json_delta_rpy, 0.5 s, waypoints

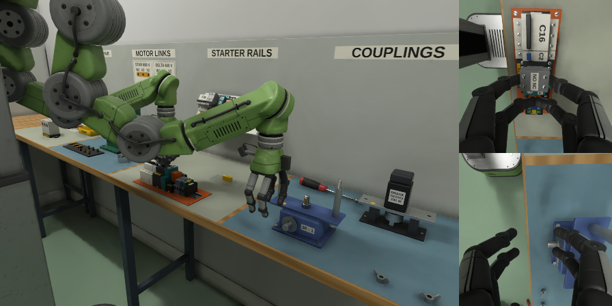R 317 -503 100, 0 0 -100, 100 0 0, 56, tips 18 -36 147, 18 36 147, -18 36 146, -18 -36 146. L 374 -67 111, -1 0 -100, 100 0 -1, 34, tips 19 24 146, 18 -27 146, -18 -5 139, -18 5 139. Base. Camera -258 -831 439, 75 59 -30, 62 -79 1

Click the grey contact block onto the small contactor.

{"right": {"position": {"x": -0.4, "y": 0.3, "z": 0.3}, "rotation": {"roll": -0.8, "pitch": -0.1, "yaw": -0.1}, "grip": 0.44, "thumb": {"thumb_x": 0.0, "thumb_y": -0.7, "thumb_z": -0.2}, "index": {"index_x": 0.0, "index_y": 0.3, "index_z": 0.0}, "middle": {"middle_x": 0.0, "middle_y": 0.3, "middle_z": 0.0}, "ring": {"ring_x": 0.0, "ring_y": -0.5, "ring_z": 0.0}}, "left": {"position": {"x": 0.0, "y": 0.0, "z": -16.0}, "rotation": {"roll": 0.1, "pitch": -0.2, "yaw": -0.5}, "grip": 0.15, "thumb": {"thumb_x": -0.1, "thumb_y": -40.9, "thumb_z": -23.5}, "index": {"index_x": 0.0, "index_y": 56.3, "index_z": -37.9}, "middle": {"middle_x": 0.0, "middle_y": 30.9, "middle_z": -23.4}, "ring": {"ring_x": 0.0, "ring_y": -31.6, "ring_z": -23.3}}, "base": {"forward": 0.0, "left": -0.1, "turn_left": 0.0}}
